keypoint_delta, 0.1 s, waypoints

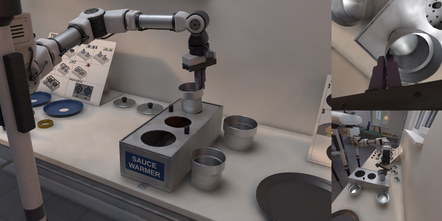R 131 382 1079, 11 99 6, -85 13 -52, 4. Base. Camera 1445, 1 41 91, 100 -2 0

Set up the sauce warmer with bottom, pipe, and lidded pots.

R504513501495500500503499504 B500500500
